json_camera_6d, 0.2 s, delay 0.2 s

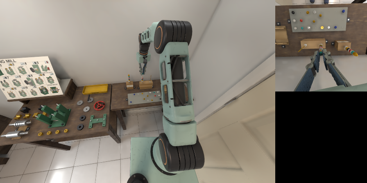R 44 -169 814, 0 61 79, -93 28 -22, 13. Base. Camera 734, 0 -62 -79
{"arm": {"position": [0.044, -0.169, 0.814], "rotation": [0.358, 0.737, -0.574, -0.934, 0.282, -0.221], "gripper": 0.013}, "base": [0.000, 0.000, 0.000]}

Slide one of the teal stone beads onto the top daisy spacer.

{"arm": {"position": [0.044, -0.154, 0.832], "rotation": [0.358, 0.737, -0.573, -0.934, 0.282, -0.221], "gripper": 0.010}, "base": [0.000, 0.000, 0.000]}
